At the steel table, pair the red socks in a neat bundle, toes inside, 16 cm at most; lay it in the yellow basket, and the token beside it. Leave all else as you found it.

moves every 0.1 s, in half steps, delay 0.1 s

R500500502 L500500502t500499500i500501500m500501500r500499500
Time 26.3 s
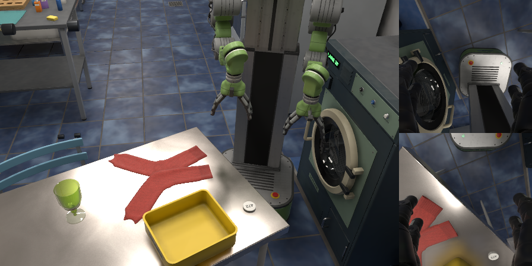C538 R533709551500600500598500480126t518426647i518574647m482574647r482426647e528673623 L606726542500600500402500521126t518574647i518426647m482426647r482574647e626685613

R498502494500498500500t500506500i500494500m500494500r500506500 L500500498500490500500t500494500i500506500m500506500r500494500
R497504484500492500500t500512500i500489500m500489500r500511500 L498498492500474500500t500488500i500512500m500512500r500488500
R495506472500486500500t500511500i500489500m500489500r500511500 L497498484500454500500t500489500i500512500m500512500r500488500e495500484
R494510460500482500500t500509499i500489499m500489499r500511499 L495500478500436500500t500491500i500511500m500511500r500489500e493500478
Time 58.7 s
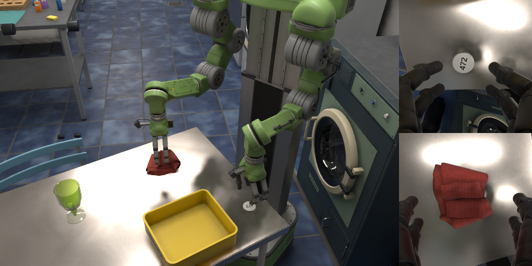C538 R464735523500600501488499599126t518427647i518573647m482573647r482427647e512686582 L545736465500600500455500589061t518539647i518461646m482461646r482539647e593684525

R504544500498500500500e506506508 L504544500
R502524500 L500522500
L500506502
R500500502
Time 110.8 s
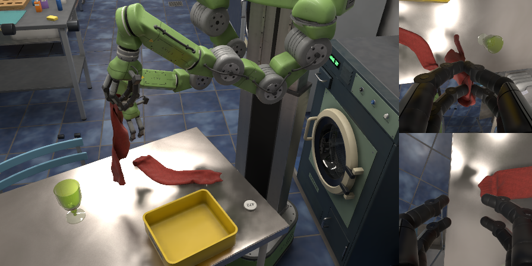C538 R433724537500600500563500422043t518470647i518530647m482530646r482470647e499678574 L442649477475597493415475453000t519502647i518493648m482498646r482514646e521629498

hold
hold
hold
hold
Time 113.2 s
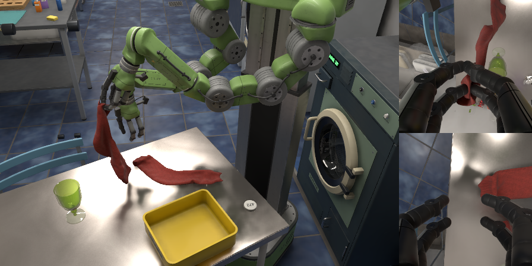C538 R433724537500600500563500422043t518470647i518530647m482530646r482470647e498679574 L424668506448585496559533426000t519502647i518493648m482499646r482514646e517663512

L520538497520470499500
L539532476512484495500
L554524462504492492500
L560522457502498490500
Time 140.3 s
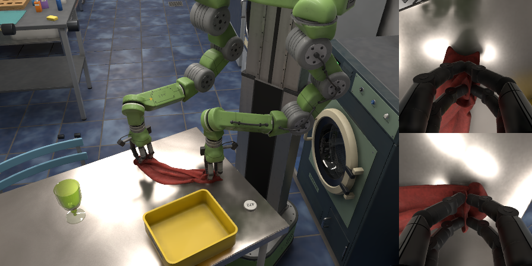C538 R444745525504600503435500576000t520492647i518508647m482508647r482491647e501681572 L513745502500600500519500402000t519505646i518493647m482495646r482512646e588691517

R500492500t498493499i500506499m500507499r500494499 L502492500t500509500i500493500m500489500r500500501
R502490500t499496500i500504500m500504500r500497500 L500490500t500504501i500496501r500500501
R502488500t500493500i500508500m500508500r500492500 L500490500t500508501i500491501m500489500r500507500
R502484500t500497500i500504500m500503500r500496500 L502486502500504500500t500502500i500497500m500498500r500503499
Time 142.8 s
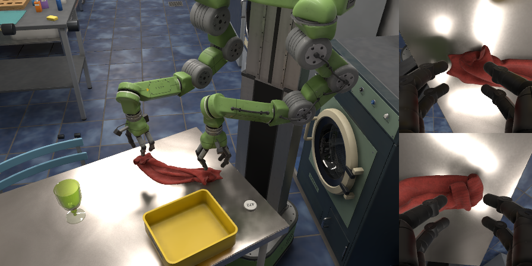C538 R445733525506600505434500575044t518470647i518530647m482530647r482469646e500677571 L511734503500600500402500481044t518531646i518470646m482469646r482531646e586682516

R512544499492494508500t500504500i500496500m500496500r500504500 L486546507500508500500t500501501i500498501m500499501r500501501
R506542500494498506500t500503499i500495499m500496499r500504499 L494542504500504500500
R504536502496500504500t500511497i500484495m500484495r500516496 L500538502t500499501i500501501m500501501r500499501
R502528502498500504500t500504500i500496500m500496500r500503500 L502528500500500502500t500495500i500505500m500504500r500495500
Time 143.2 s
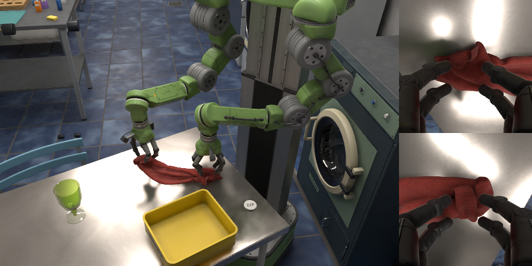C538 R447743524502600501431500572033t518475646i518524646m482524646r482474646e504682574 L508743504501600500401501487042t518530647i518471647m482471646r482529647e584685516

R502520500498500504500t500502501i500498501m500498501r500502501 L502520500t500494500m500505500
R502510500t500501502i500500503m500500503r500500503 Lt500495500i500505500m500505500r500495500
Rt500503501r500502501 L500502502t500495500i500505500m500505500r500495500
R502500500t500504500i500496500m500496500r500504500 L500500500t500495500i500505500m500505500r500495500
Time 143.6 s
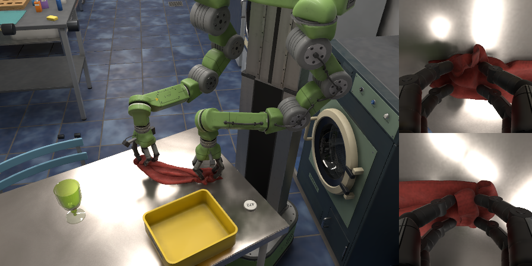C538 R447746524500600500431500572023t518480647i518519647m482519647r482479647e505684575 L508747504500600500401500486030t518523647i518477647m482476646r482524647e584687516

R504500498t500505500i500494500m500495500r500505500 L500500500t500495500i500505500m500505500r500495500
R504498498t500505500i500494500m500494500r500505500 L498500500t500495500i500505500m500505500r500495500
R504498498t500505500i500495500r500505500 L496500500t500495500i500505500m500505500r500495500
R504500496t500505500i500494500m500494500r500505500 L496500500t500495500i500505500m500505500r500495500
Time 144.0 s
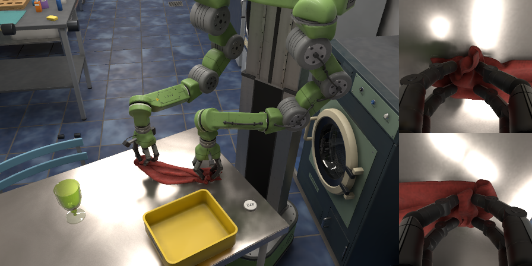C538 R447746524500600500431500572011t518486647i518513647m482514647r482484647e505684575 L507747504500600500401500486019t518517647i518482647m482482647r482518647e583687516

R506500496t500505500i500494500m500494500r500505500 L496500500t500494500i500506500m500505500r500495500
R506498496t500505500i500494500m500494500r500505500 L494500500t500494500i500506500m500505500r500495500
R506498496t500506499i500493499m500493499r500506499 L494500500t500494500i500506500m500505500r500495500
R504500496t500506499i500493499m500493499r500506499 L494500500t500494499i500507499m500505500r500495500
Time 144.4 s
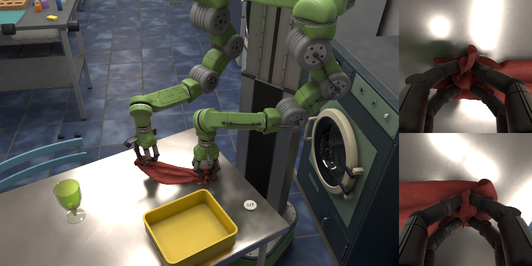C538 R448746523500600500431500572003t518490647i518509648m482510648r482488647e505684575 L506747504500600500401500486008t519511647i518487647m482487647r482513647e582687516

R506500496t500507500i500492499m500492499r500506500 L494500500t500493499i500508499m500505500r500495500
R506500496t500502499i500497498r500507499 L492500500t500493499i500508499m500506500r500494500
R506500496m500496498r500508499 L492500500t500498499i500503498m500506499
Rt500512495i500484493m500485493r500514494 Lm500507499r500494500
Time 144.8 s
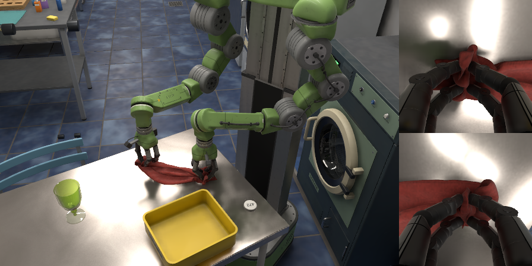C538 R449746522500600500431500572002t518491648i518509649m482508649r482489648e505684575 L504747503500600500401500486004t519508648i518488649m482491648r482508647e580687515

R502496500t500523489i500468483m500469482r500529484 L500498500m500508499r500493499
R500478498t500532481i500457470m500457469r500540471 L500480496m500506499r500492499
R496458492t500533478i500454466m500455466r500543468 L498458490t500492496i500512495m500513493r500488494
R493442482e494492494 L497440482t500481490i500528486m500529483r500472483e490470498
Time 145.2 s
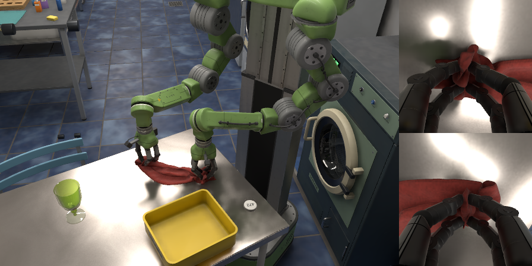C538 R449743521500600500431500572000t518493648i518509648m482507648r482491648e504682574 L504744503500600500401500486005t519509647i518487647m482491649r482507649e579685515

R489434473r500542468 L493432472t500471483i500540474m500542470r500460470
R484432461 L488430457t500470481i500543470m500544466r500458467
R480432447 L485432443
R475440437 L481438431e459476480
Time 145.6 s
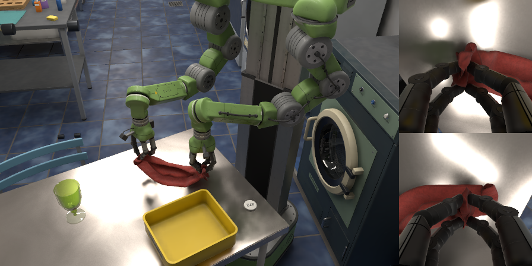C538 R446729514500600500431500572000t518493648i518509648m482507648r482491648e498678567 L502729495500600500401500486002t519507646i518489647m482492648r482507648e574678513

R473450433e473484469 L481450427i500542471m500543467e457480476
R478466447 L485466441
R486478463 L492480462
R495488484 L497490482
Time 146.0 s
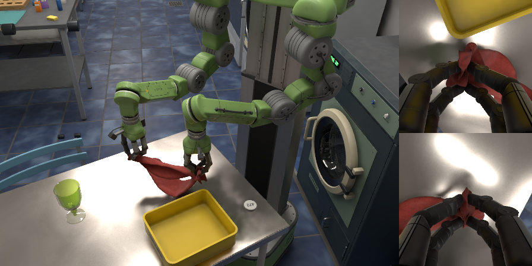C538 R440720501500600500431500572000t518493648i518509648m482507648r482491648e490673557 L498720481500600500401500486002t519507646i518489647m482492648r482507648e567674509

hold
hold
hold
hold
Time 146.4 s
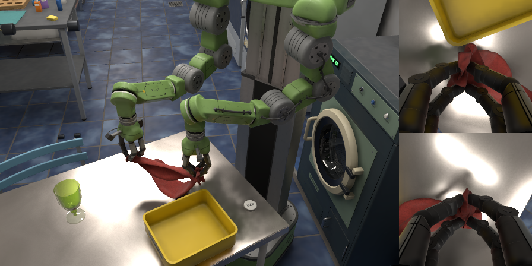C538 R440719500500600500431500572000t518493648i518509648m482507648r482491648e490673556 L497719480500600500401500486002t519507646i518489647m482492648r482507648e567674508

hold
R500500500
L502500502
hold
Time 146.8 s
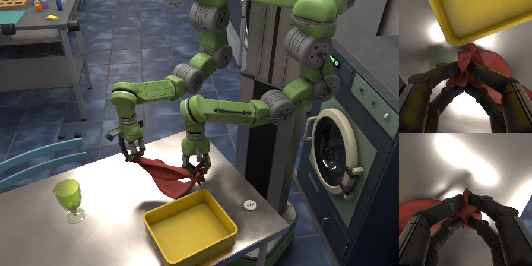C538 R440719500500600500431500572000t518493648i518509648m482507648r482491648e490673556 L497719479500600500401500486002t519507646i518489647m482492648r482506647e567674508

hold
hold
Re498486498
hold
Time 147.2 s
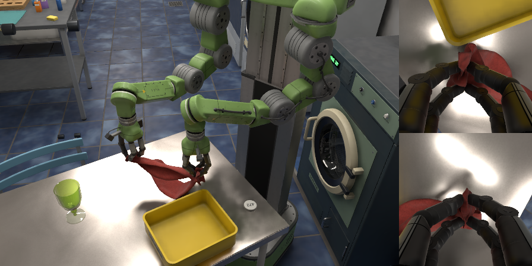C538 R440719500500600500431500572000t518493648i518509648m482507648r482491648e490672556 L497719480500600500401500486002t519507646i518489647m482492648r482506647e567674508

hold
Re498492498
hold
hold
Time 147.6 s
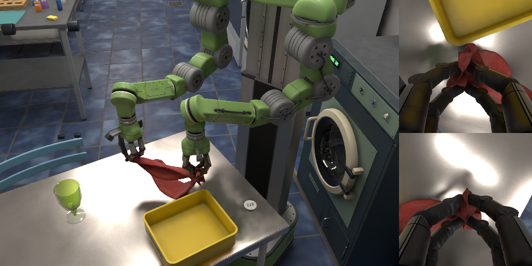C538 R440719500500600500431500572000t518493648i518509648m482507648r482491648e490671557 L497719480500600500401500486002t519507646i518489647m482492648r482506647e567674508

R493516488 L496516500
R487534479 L492534502
R497552488500504500500 L500552506500502500500
R516560507500508500500 L513560513
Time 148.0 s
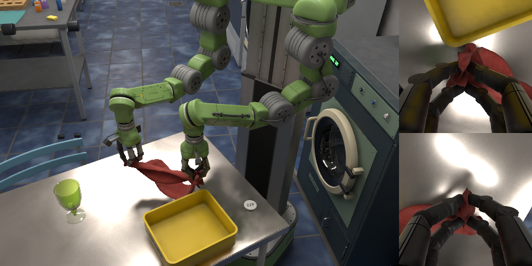C538 R438727497501600500432500573000t518493648i518509648m482507648r482491648e488674554 L496726480500600500401500487002t519507646i518489647m482492648r482506647e566677508

R537556526500510500500 L531556519500504502500
R552544540502512500500 L541546522500506502500
R556538545502512498500 L545540518
R552536540502512498500 L541536514500504500500
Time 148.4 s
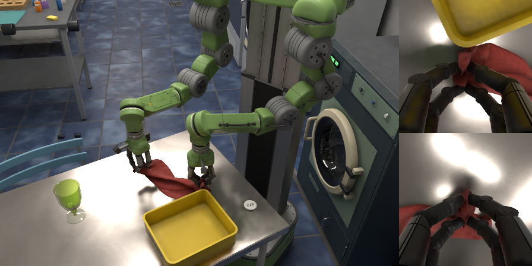C538 R448737504501600501438500579000t518493648i518509648m482507648r482491648e496681562 L504737484500600500401500490002t519507646i518489647m482492648r482506647e575683512

R546536538502514498500 L539534512500506500500
R540532536502514498500t500532479i500455467m500456467r500542469 L536530510
R533524528504514498500t500522486i500466478m500468478r500531479 L530526509500504500500
R521518519504514498500t500512494i500482491m500483491r500517492 L524518507500506500500
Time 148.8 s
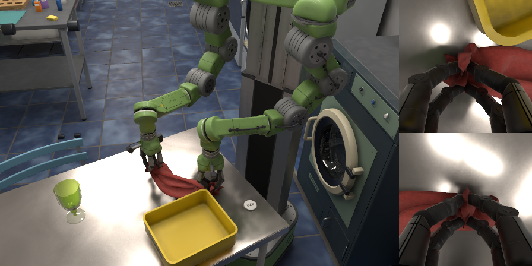C538 R457744512503600503447499585000t518493648i518509648m482507648r482491648e503685570 L511744486500600500400500494002t519507646i518489647m482492648r482506647e583685515

R510508510502510498500t500496499i500502498m500504498r500498499 L514510505
R504498504t500500499i500500499m500501499r500501499
R502494502t501494499i500505499m500506499r500495499 Lr500459468
R500492500t501497499i500503499m500503499r500498499
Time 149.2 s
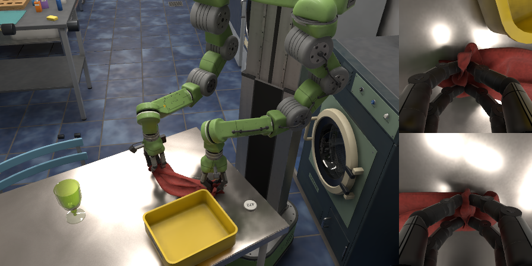C538 R458745513504600504451498587004t518490647i518510647m482510647r482489647e503685571 L513746486500600500400500495002t519507646i518489647m482492648r482506647e584686516

R500490500t500491499i500508499m500508499r500492499
R502486502t500497500i500503500m500503500r500497500
R500476506502500498500t500494501i500507501m500507501r500493501
R498464510504500496500
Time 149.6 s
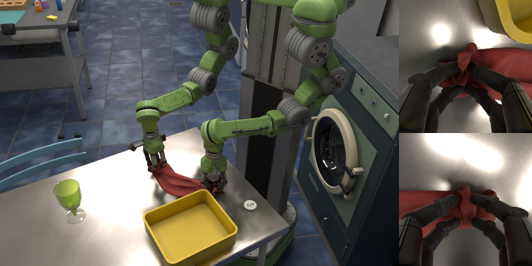C538 R458742513504600505451498587017t519483646i518516646m482516646r482484646e503684571 L513746487500600500400500495002t519507646i518489647m482492648r482506647e584686516

R493458514506500494500t500491500i500509500m500509500r500491500
R493462516508500494500t500488500i500513500m500513500r500487500
R496476510506500496500t500486500i500514500m500514500r500486500
R500492504t500491500
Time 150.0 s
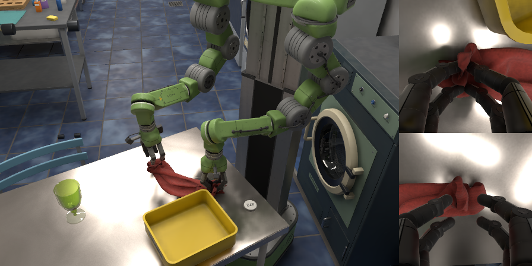C538 R456734516508599509451496587042t519471647i518529647m482529647r482471647e501679569 L513746486500600500400500495002t519507646i518489647m482492648r482506647e584686516

hold
hold
R504520510488500501500t500503500i500497500m500497500r500503500
R505540520478502501500t500505499i500493499m500493499r500507499
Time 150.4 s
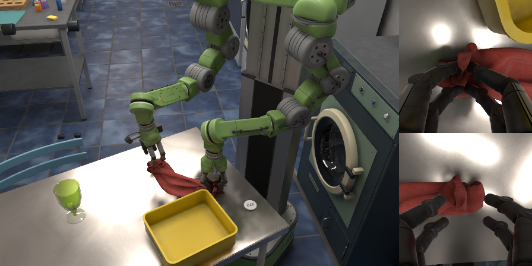C538 R456736517507600506450499587051t519467647i518533647m482533647r482467647e502681571 L513746486500600500400500495002t519507646i518489647m482492648r482506647e584686516

R505550520478502501500t500514497i500479495m500479495r500521495
R503550514484502501500t500503499i500495499m500495499r500505499
R502544506t500498501i500504501m500504501r500496501
R502534502498500500500t500499502i500503503m500503503r500497503
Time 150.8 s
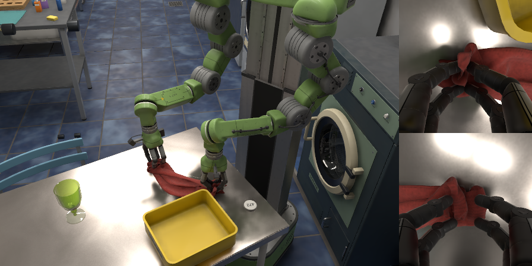C538 R457747519507600494452509587034t519473645i518524645m482524645r482476645e507687577 L513746487500600500400500495002t519507646i518489647m482492648r482506647e584686516

R502518500t500503501i500498501m500498501r500502501 L502500500
Ri500497501
Rt500505500i500497501m500496500r500505500
Rt500505500i500497501m500496501r500505500
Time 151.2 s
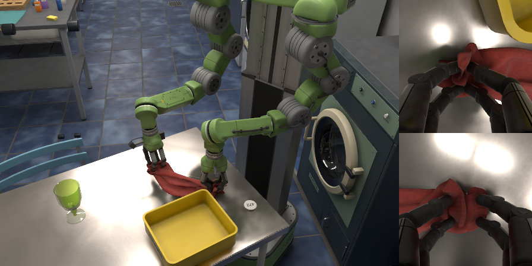C538 R457748519507600494452509587029t519476647i518521646m482522646r482478647e507687577 L513746487500600500400500495002t519507646i518489647m482492648r482506647e584686516

Rt500505500i500497501r500505500
Rt500505500i500497501m500496501r500505500
Rt500505500i500497501m500495500r500505500
Rt500505500i500496501m500495500r500505500
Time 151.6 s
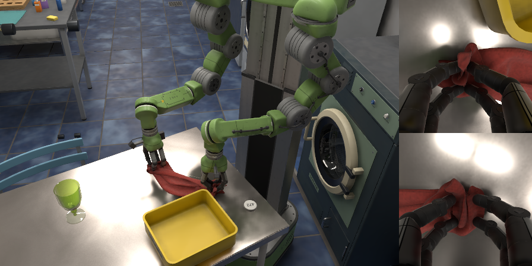C538 R457748519507600494451509587019t519481647i518517646m482516647r482483647e507687577 L513746487500600500400500495002t519507646i518489647m482492648r482506647e584686516

Rt500505500i500496501m500495500r500505500
Rt500505500i500496500m500495500r500506500
Rt500506500i500495500m500495500r500506500
Rt500501499i500495500m500495500r500506499
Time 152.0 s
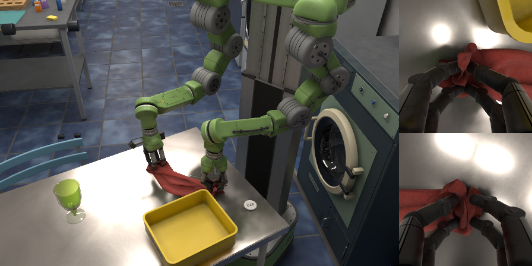C538 R457748519507600493451509587011t519485647i518512647m482512647r482487648e507687577 L513746487500600500400500495002t519507646i518489647m482492648r482506647e584686516

Ri500495500m500494500r500507499
Rt500500499i500494500m500493499r500507499
Ri500494500m500493499r500503499
Rt499500500i500494500m500498499
Ri500494499
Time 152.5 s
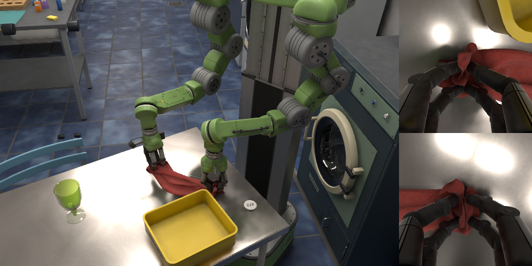C538 R457748519507600493452509587008t518484647i518507647m482510648r482487648e507687577 L513746487500600500400500495002t519507646i518489647m482492648r482506647e584686516

Rt500501500i500493499
Rt500506498i500491496m500489496r500511496
Rt500518492i500476485m500474486r500527486
Rt500528485i500464473m500461474r500540474
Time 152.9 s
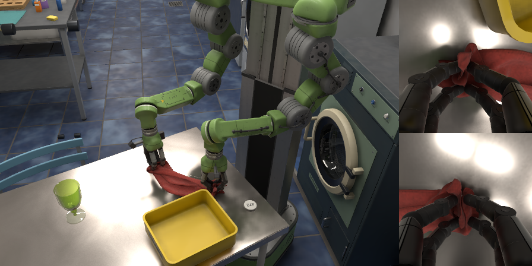C538 R457748519507600493452509587004t518484646i518504646m482508647r482488647e507687577 L513746487500600500400500495002t519507646i518489647m482492648r482506647e584686516

Rt500530484i500462470m500459470r500542471
R504508502
R504508500r500541472
R504506498
R506506498
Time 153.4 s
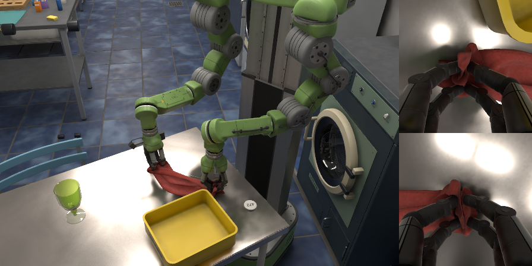C538 R457748519507600493452509587002t518486646i518504646m482508646r482489646e507688577 L513746487500600500400500495002t519507646i518489647m482492648r482506647e584686516

R506508496
R506508496
R506506494
R508506494
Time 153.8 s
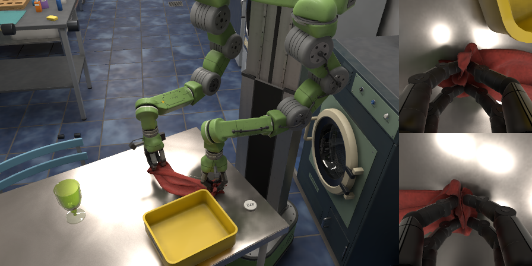C538 R458748517507600493452509587002t518486646i518504646m482508646r482489646e507688576 L513746487500600500400500495002t519507646i518489647m482492648r482506647e584686516

R508508494
R508508494
R508506494
R506506494
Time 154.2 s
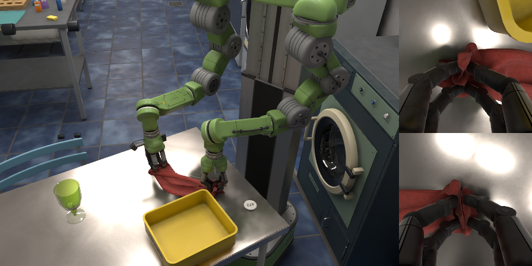C538 R459748516507600493452509587002t518486646i518504646m482508646r482489646e507688576 L513746487500600500400500495002t519507646i518489647m482492648r482506647e584686516

hold
R504506500 L498496500500502500500
R504500500 L484482497500510500500
R504496500500500502500 L468466497502518502500
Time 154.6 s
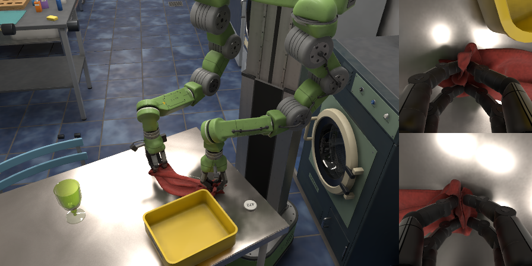C538 R459748515507600494452509587002t518486646i518503646m482508646r482489646e506688576 L511744486500600500400500498002t519507646i518489647m482492648r482506647e583685515

R502494502498500500500 L454452502504524506500
R502494502494500496500 L444442505504530508500
R502494502488500489500 L436442509505534514500
R500496504485500485500 L429448515509536518500
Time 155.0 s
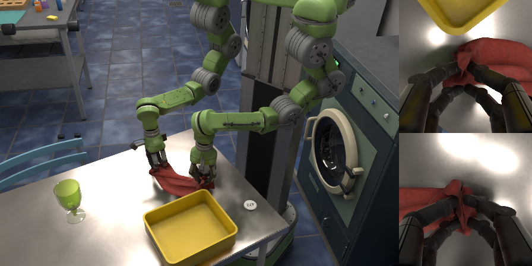C538 R459747515511599489452515587001t518486646i518503646m482508646r482489646e507688577 L499733487494600504402493520002t519507646i518489647m482492648r482506647e574681512

R500498502485500487500 L423472520509542522500
R500498502488500491500 L423498524507544524500
R500498502492500494500 L435516527507534522500
L447526528507520520500
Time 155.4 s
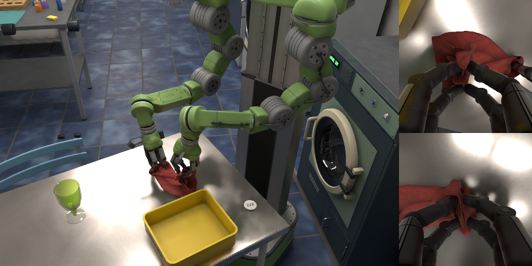C538 R459747515518596480454526585001t518486646i518503646m482507646r482489647e507688577 L482731492481597513415477546002t520507646i518489646m482492648r482505647e566682509

L461534522507510516500
L473540517505502512500
L483542513504500508500
L490536508504500506500r500460469
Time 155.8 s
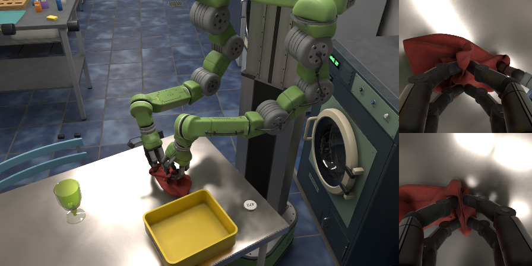C538 R459747515518596480454527585001t518486646i518503646m482507646r482489647e507688577 L475739496474595518419468549002t520507646i518489646m482492648r482505647e564686509

L498522504
hold
hold
hold
